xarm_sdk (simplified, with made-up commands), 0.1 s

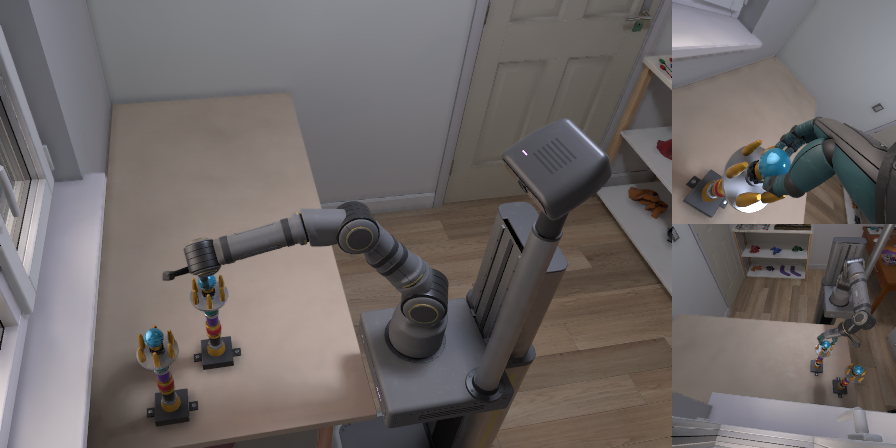R 541 -148 315, 1 0 -100, -10 -99 0, 34, tips 11 15 105, 20 61 105, 5 61 105. Base. Camera 498 839 1453, -18 -69 -70, -98 20 5
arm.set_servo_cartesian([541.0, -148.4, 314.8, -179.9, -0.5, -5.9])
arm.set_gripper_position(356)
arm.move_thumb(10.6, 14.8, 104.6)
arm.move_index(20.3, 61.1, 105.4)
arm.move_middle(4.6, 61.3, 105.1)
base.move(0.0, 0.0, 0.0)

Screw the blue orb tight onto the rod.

arm.set_servo_cartesian([541.1, -147.4, 314.3, -180.4, -0.2, -9.2])
arm.set_gripper_position(376)
arm.move_thumb(12.2, 14.3, 104.6)
arm.move_index(20.3, 63.6, 105.4)
arm.move_middle(4.6, 63.3, 105.0)
base.move(0.1, 0.1, 0.0)
